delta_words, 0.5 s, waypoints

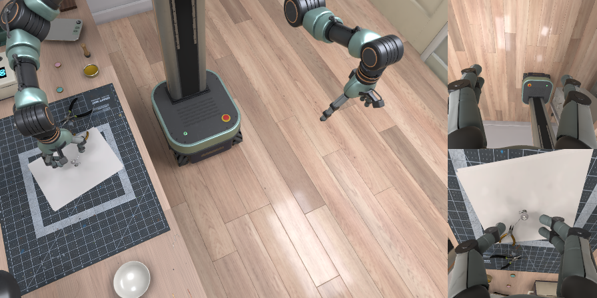R -443 949 453, -3 100 7, -83 2 -55, 55, tips 0 -37 146, 12 36 146, -12 36 146. L 392 817 558, 0 100 0, -91 0 -42, 126, tips 0 75 145, 12 -74 147, -12 -74 147. Camera 1027, 3 89 45, 100 -4 0

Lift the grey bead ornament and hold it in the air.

R down 3 open 1t500499500i500500500m500500500 L down 4 tipaway 0
